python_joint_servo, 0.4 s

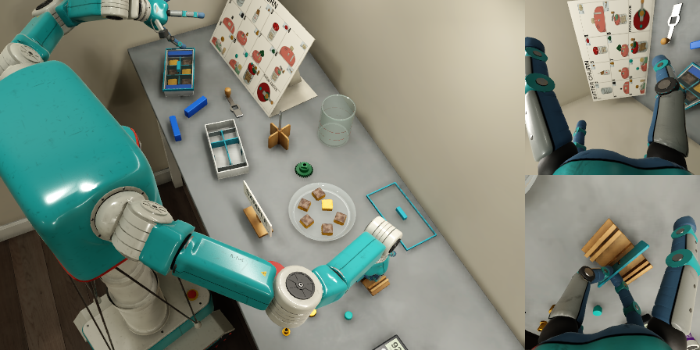R joints 43 70 -56 69 -96 72 -79, 470 -545 34, 1 0 -100, -9 -100 0, 0, tips 0 -7 123, 92 0 112, 0 4 123, -93 0 112. L joints 42 59 -20 135 -137 89 -88, 489 261 328, 81 -12 -57, -53 -56 -64, 126, tips 0 73 123, 96 0 108, 0 -73 123, -96 0 108. Torso joints 559. Base. Camera -82 -775 1272, 36 43 -83, 77 -63 1
right.servo_j([0.754, 1.213, -0.971, 1.201, -1.675, 1.262, -1.374])
right.gripper.move(0.000)
right.move_thumb(0.000, -0.007, 0.123)
right.move_index(0.092, 0.000, 0.112)
right.move_middle(0.000, 0.004, 0.123)
right.move_ring(-0.093, 0.000, 0.112)
left.servo_j([0.741, 1.032, -0.356, 2.354, -2.385, 1.546, -1.544])
left.gripper.move(0.126)
left.move_thumb(0.000, 0.073, 0.123)
left.move_index(0.096, 0.000, 0.108)
left.move_middle(0.000, -0.073, 0.123)
left.move_ring(-0.096, 0.000, 0.108)
torso.move(0.559)
base.move(0.000, 0.000, 0.000)

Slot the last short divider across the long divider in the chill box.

right.servo_j([0.822, 1.315, -0.940, 1.426, -1.648, 1.383, -1.215])
right.move_thumb(0.000, 0.003, 0.116)
right.move_index(0.083, 0.000, 0.118)
right.move_middle(0.000, -0.012, 0.113)
right.move_ring(-0.086, 0.000, 0.118)
left.move_index(0.097, 0.000, 0.108)
left.move_ring(-0.097, 0.000, 0.108)
